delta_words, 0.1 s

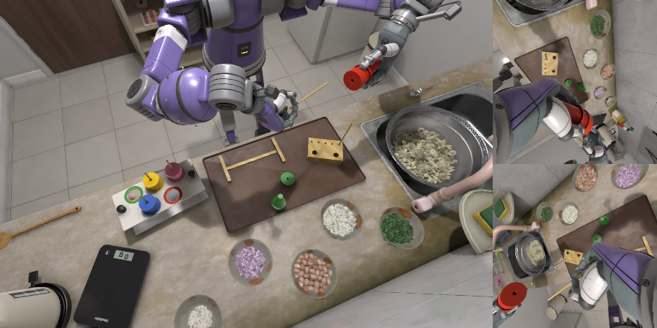R 117 501 407, 72 25 65, 9 89 -44, 0, tips 18 37 106, 19 52 108, 6 45 63, -10 43 56. L 270 457 458, -80 4 -60, -13 -99 10, 32, tips 15 -23 124, 24 -69 125, 6 -70 125, -10 -43 56. Base. Camera 855, -2 90 44, 100 2 0

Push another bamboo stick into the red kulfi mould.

R left 26 up 23 near 10 tipaway 9 cw 8t501506498i501494497m500500500r500500500 L left 22 away 14 tipnear 5 cw 4 tipright 4 close 15t504460484i497520493m499521491 B500500500
